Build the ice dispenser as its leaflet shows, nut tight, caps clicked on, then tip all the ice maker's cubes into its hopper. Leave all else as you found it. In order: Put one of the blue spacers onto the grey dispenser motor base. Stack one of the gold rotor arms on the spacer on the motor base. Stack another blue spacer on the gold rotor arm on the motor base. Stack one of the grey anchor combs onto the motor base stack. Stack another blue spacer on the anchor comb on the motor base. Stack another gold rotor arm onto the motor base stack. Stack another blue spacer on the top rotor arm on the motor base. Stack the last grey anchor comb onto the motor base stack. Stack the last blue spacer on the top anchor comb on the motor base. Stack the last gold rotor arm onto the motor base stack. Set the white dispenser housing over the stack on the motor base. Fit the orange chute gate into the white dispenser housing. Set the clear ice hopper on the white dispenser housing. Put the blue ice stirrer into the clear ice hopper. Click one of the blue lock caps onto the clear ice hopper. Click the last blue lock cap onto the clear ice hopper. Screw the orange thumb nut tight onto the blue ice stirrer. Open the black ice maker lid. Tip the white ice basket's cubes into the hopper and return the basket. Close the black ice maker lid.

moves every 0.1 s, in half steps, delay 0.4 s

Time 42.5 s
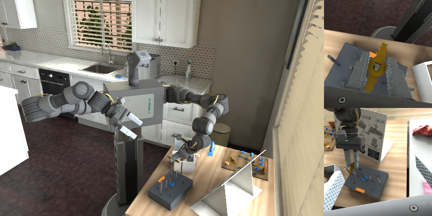C526 R480642472581557489486500401110e365622478 L522703501439573532546500589026e587635539

L500576502
L500574500
L500576502
L500576500
L500574500
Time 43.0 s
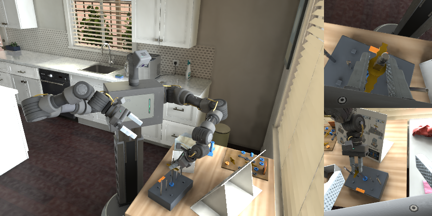C526 R480642472581558489486500401110e365622478 L522717501439573532546500589026e586643537

L500570502
L500564502
L500546502
L500528502e492508497
Le497496495
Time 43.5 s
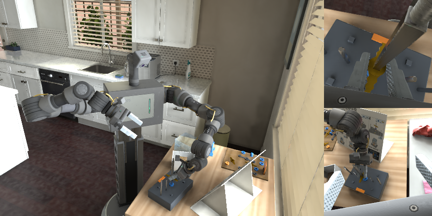C526 R480642472581558489486500401110e365622478 L522736501439573532546500589026e583655535

L500502502500500500510
hold
hold
hold
hold
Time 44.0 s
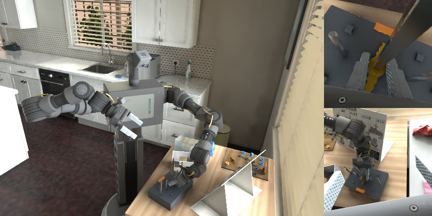C526 R480642472581558489486500401110e365622478 L522745501439573531546500589027e581660533

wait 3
L502500500
hold
L502500500
hold
hold
L524464488500496500500
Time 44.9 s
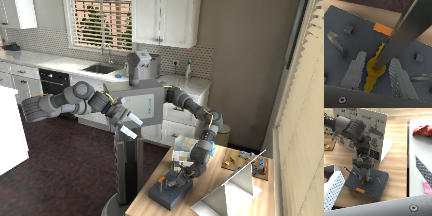C526 R480642472581557489486500401110e365622478 L522745501439573531546500589036e581660534

L552432478500492500500
L575426488500486500500
L582450516500480500500
L588472541500472500500
L590492556500468500500
L586504565500466500500
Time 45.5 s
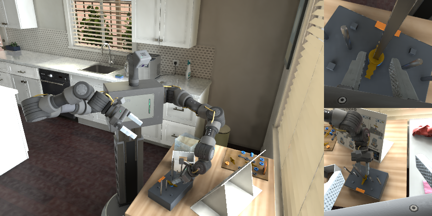C526 R479642472581557489486500401110e365622478 L531735499438573528541500591036e586652537

L586508567500468500500
L586510567500468500500
L586512569502468500500
L586512569502468500500
L586510567500468500500
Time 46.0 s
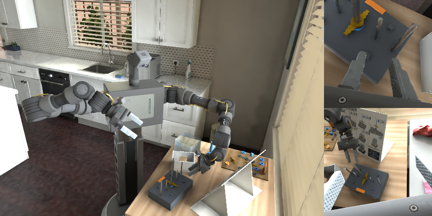C526 R480642472581558489486500401110e365622478 L551732510433573512518500598036e604652557

L586510567500468500500
L586510569500470500500
L586510567500470500500
L588510568500468500500
L588510568500468500500
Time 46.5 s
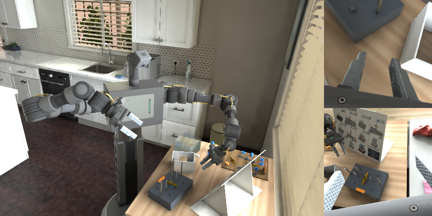C526 R480642472581557489486500401110e365622478 L573735528432573493489500599036e617654588

L588510568500468500500
L590510570500468500500
L588510568500468500500
L590510568500468500500
L590512568500468500500
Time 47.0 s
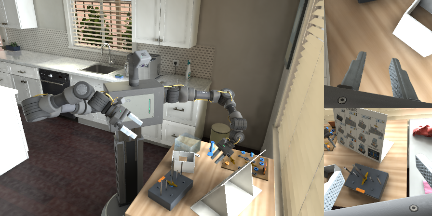C526 R480642472581557489486500401110e365622478 L596737545437573474462500593036e619654614

L590510568500468498500
L590510570502468498500
L590510568500468500500
L590512570500468500500
L591512570500468500500
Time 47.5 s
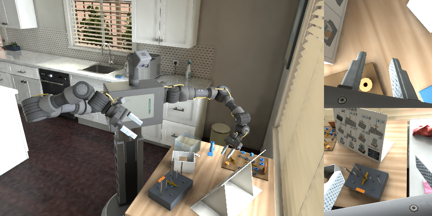C526 R480642472581557489486500401110e365622478 L619740563446573457438500578036e616654632

L590510568500468500500
L590510568500468498500
L588510568500468498500
L561508547500478500500
L532504526500488500500
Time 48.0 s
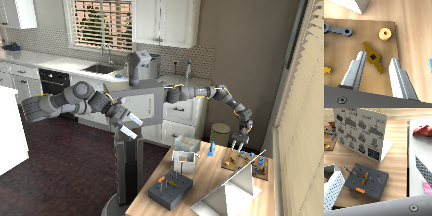C526 R480642472581557489486500401110e365622478 L644743582462573443417500555036e614655639

L517502509500494500500
L517502509500494498500
L516502511500494498500
L514502513500494500500
L516500511500494500500
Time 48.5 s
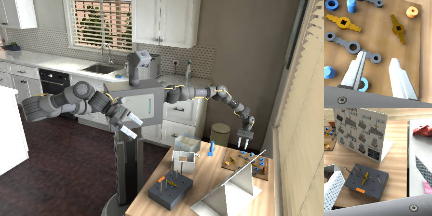C526 R480642472581558489486500401110e365622478 L657745593472573438409500541036e614656640

L516500511500494500500
L516500511e499520494
L514502511498496500500e499526496
L512504512498494500500e498532498
L512502514500494500500e494524501
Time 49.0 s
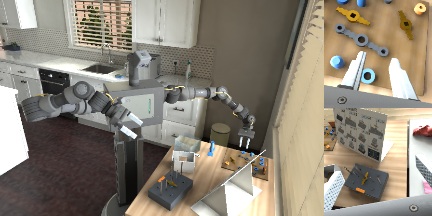C526 R480642472581558489486500401110e365622478 L662745595475574437407500537036e614658639

L505504509500496500500e498518500
Le500504500
hold
hold
hold
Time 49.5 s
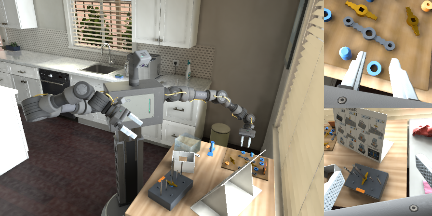C526 R480642472581558489486500401110e365622478 L665746598478573436406500533036e613664638

hold
L500500502
hold
hold
L500500500
hold
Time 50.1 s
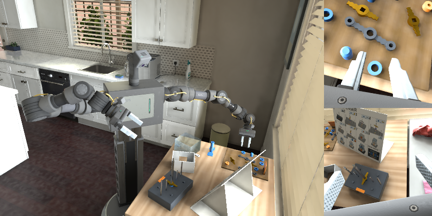C526 R480642472581558489486500401110e365622478 L665746598478573435405500532036e613664638

hold
L495524495
L493548491500500502500
L493560491
L498554498
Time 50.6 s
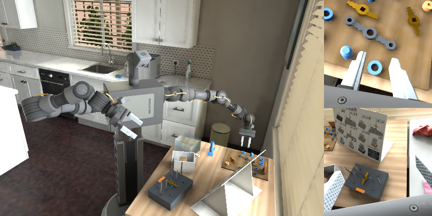C526 R480642472581558489486500401110e365622478 L665746599478573435405500532036e613664638

L500536500
L500518500
L500504500
hold
hold
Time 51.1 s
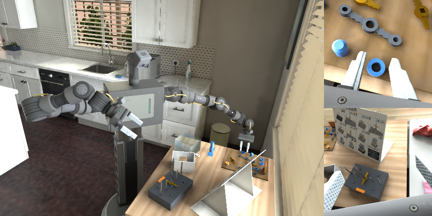C526 R480642472581558489486500401110e365622478 L664757597477573435405499532036e612676635

L500500500500500500485
hold
hold
hold
hold
hold
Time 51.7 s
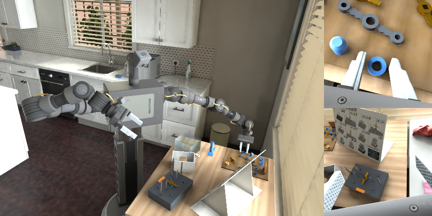C526 R480642472581558489486500401110e365622478 L664758597478573435405500532031e611679633

L495492495500502500494
L486480487500504500500
L478468484500506500500e515424519
L474462483500506500500
L474462485500506500500
L467468480500508500500
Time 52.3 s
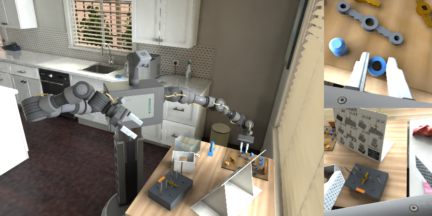C526 R480642472581558489486500401110e365622478 L664758596477573435406500533027e611678634

L458472475500512500500
L450472471502516500500
L443468466502518500500
L432462456500522500500
L420454446500524502500
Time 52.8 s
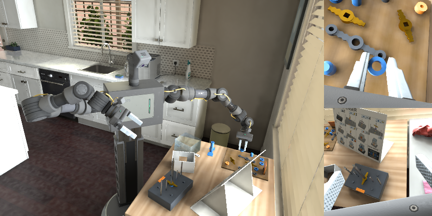C526 R480642472581558489486500401110e365622478 L656749591473573437408500539027e614657640

L414450443500524502500
L415450441500524500500
L414450443500524500500
L415450441500524502500
L416452443500524502500
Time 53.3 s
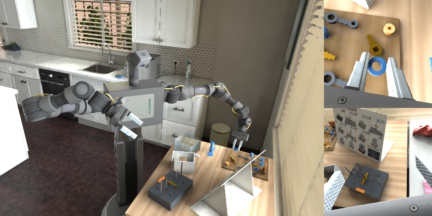C526 R480642472581558489486500401110e365622478 L640740581463573442416500553027e612652644

L415452441500524502500
L414452443500522500500
L414452443500522500500
L416452445500524502500
L416452445500524502500
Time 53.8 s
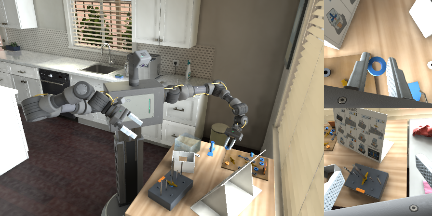C526 R480642472581558489486500401110e365622478 L618728567452573452429500570027e612649646

L416452443500524502500
L416454445500522500500
L414452443500522500500
L414452445500524500500
L416452445500524502500
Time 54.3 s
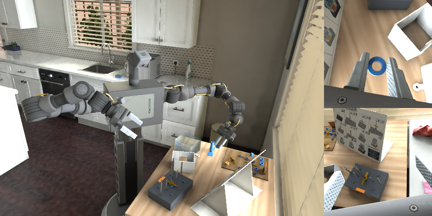C526 R480642472581558489486500401110e365622478 L596716553443573462444500583027e614650639

L416454445500524502500
L414456443500524502500
L412462442500524500500e502494395
L412470442500522500500
L411476440500522500500
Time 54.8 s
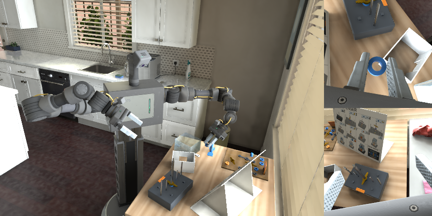C526 R480642472581558489486500401110e365622478 L573703537436573476464500593027e619653617

L409486440500524502500
L409492440498524502500
L409498440498522500500
L409498440500522500500
L409500440500522500500e448480390
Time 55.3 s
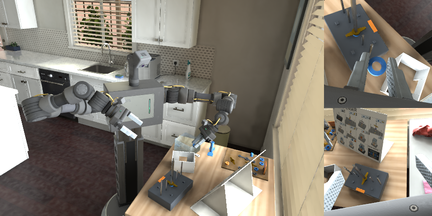C526 R480642472581558489486500401110e365622478 L553696524433573488482499598027e618653595

L409498440500522500500e441474393
L409498438498522500500e433476395
L424500448498520500500e436484412
L456500470
hold
